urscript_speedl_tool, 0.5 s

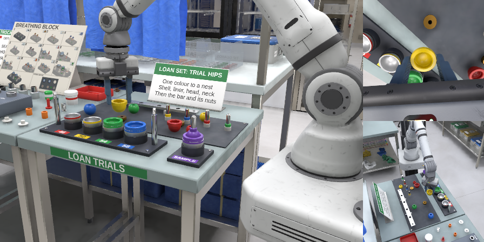R -178 271 987, 0 100 1, 92 0 38, 47. Camera 359, 1 32 95, 100 -2 0

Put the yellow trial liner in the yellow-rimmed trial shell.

speedl(in_tool([-0.038, -0.144, 0.007, 0.00, 0.00, 0.00]), a=5)
rq_move(160)
